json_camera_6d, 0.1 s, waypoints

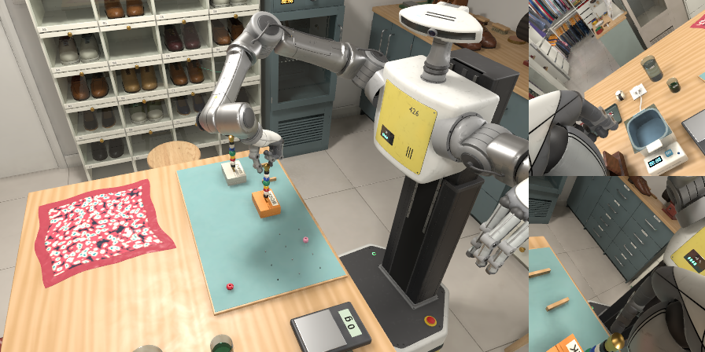R 2 -31 1188, 1 79 61, 73 -43 53, 14, tips 15 30 134, 17 72 136, 7 48 78, -11 43 71. L 373 100 630, 1 78 62, 92 -26 31, 104, tips 9 10 133, 25 -112 135, 6 -113 135, -11 -113 131. Base. Camera 888, -1 -78 -62
{"right": {"position": [0.002, -0.031, 1.188], "rotation": [-0.685, -0.441, 0.580, 0.728, -0.429, 0.535], "gripper": 0.014, "thumb": [0.015, 0.030, 0.134], "index": [0.017, 0.072, 0.136], "middle": [0.007, 0.048, 0.078], "ring": [-0.011, 0.043, 0.071]}, "left": {"position": [0.373, 0.100, 0.630], "rotation": [-0.402, -0.569, 0.717, 0.916, -0.256, 0.310], "gripper": 0.104, "thumb": [0.009, 0.010, 0.133], "index": [0.025, -0.112, 0.135], "middle": [0.006, -0.113, 0.135], "ring": [-0.011, -0.113, 0.131]}, "base": [0.000, 0.000, 0.000]}

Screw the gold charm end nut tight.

{"right": {"position": [0.003, -0.031, 1.188], "rotation": [-0.947, -0.196, 0.255, 0.321, -0.593, 0.738], "gripper": 0.015, "thumb": [0.015, 0.030, 0.135], "index": [0.017, 0.071, 0.136], "middle": [0.007, 0.048, 0.079], "ring": [-0.011, 0.043, 0.071]}, "left": {"position": [0.373, 0.099, 0.631], "rotation": [-0.402, -0.569, 0.717, 0.916, -0.255, 0.311], "gripper": 0.104, "thumb": [0.009, 0.010, 0.133], "index": [0.025, -0.112, 0.135], "middle": [0.006, -0.113, 0.135], "ring": [-0.011, -0.113, 0.131]}, "base": [0.000, 0.000, 0.000]}
